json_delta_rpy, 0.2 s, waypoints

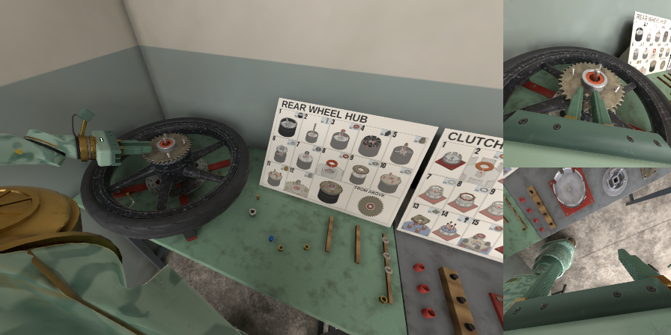R 313 -477 341, 1 1 -100, 1 -100 -1, 110. L 337 571 166, 87 -27 -42, -31 -95 -1, 17. Base. Head 35 45. Camera 151 47 530, 58 41 -71, 57 -82 0

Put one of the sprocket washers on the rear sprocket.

{"right": {"position": {"x": -0.4, "y": -0.1, "z": 0.1}, "rotation": {"roll": -0.3, "pitch": 0.4, "yaw": -0.4}}, "left": {"position": {"x": -0.7, "y": -0.2, "z": -0.1}, "rotation": {"roll": 0.1, "pitch": 0.0, "yaw": 0.3}, "grip": 0.24}, "base": {"forward": 0.2, "left": -0.5, "turn_left": 0.0}, "head": {"pan": -0.2, "tilt": 0.1}}
